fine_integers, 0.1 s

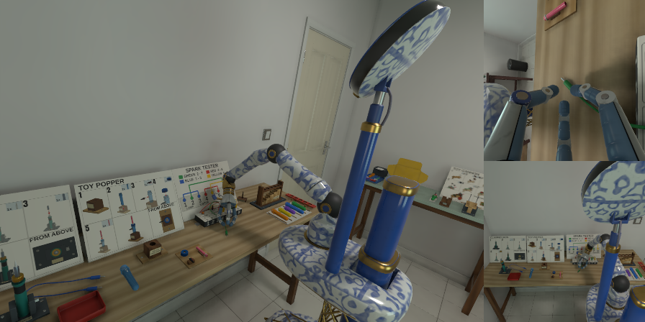R 466 200 48, -57 46 -68, 54 -42 -73, 22, tips 0 -19 146, 17 10 147, -17 9 147. Base. Camera -314 988 711, 65 -70 -29, -70 -70 13
46584,20033,4778,-21260,-10306,4380,2202,0,-1855,14631,1651,988,14659,-1681,936,14652,0,0,0

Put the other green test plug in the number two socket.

45524,20945,2847,-21299,-10358,4375,2225,0,-1857,14636,1643,986,14663,-1685,933,14647,2,0,0
